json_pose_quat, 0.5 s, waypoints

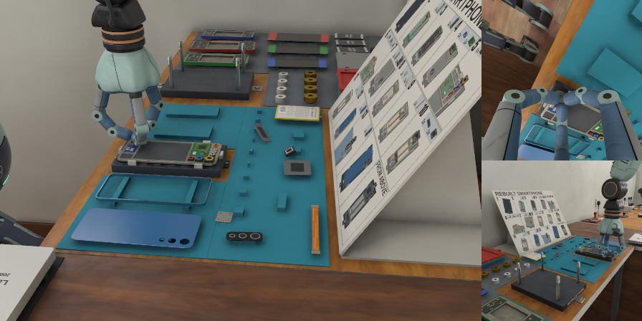R 302 -20 22, 1 0 -100, 100 0 1, 8, tips 0 -12 132, 9 6 131, -11 6 132. Base. Camera 559 -768 399, -11 87 -47, 99 12 0
{"arm": {"position": [0.302, -0.020, 0.022], "rotation": [0.001, 0.705, 0.709, 0.004], "gripper": 0.008, "thumb": [0.000, -0.012, 0.132], "index": [0.009, 0.006, 0.131], "middle": [-0.011, 0.006, 0.132]}, "base": [0.000, 0.000, 0.000]}

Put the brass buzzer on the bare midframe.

{"arm": {"position": [0.301, -0.020, 0.018], "rotation": [0.001, 0.705, 0.709, -0.002], "gripper": 0.000, "thumb": [0.000, -0.010, 0.131], "index": [0.008, 0.005, 0.130], "middle": [-0.010, 0.006, 0.131]}}
